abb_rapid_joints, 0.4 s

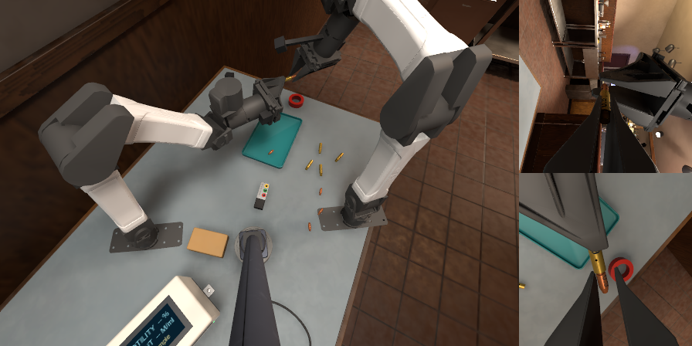R joints 12 10 74 77 79 79, 409 -153 227, 28 24 -93, 86 36 35, 18. L joints 51 12 126 -48 76 -99, 394 -115 227, 42 -91 0, -14 -7 99, 9. Camera -96 -6 626, 47 -5 -88, -10 -99 0
T_ROB_R: MoveAbsJ [11.6,10.0,74.0,77.0,79.5,79.2], vmax, fine, tool0;
T_ROB_R: g_MoveTo 17.5;
T_ROB_L: MoveAbsJ [51.2,12.0,126.3,-48.2,76.0,-99.1], vmax, fine, tool0;
T_ROB_L: g_MoveTo 8.6;

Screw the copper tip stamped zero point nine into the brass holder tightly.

T_ROB_R: MoveAbsJ [11.6,11.7,70.9,79.3,79.7,79.2], vmax, fine, tool0;
T_ROB_R: g_MoveTo 44.5;
T_ROB_L: MoveAbsJ [51.2,13.7,127.1,-51.3,74.7,-112.9], vmax, fine, tool0;
T_ROB_L: g_MoveTo 0.0;
